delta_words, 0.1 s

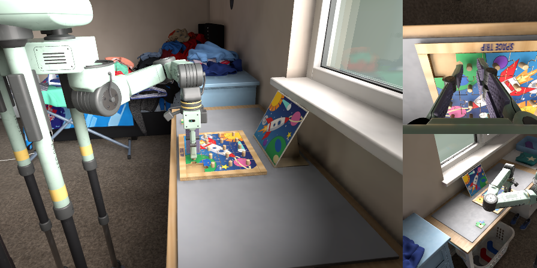R -37 398 766, 0 100 0, -6 0 100, 26. Base. Camera 452, -1 41 91, 100 3 0

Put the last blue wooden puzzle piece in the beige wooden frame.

R left 2 up 16 away 22 ccw 3 B500500500
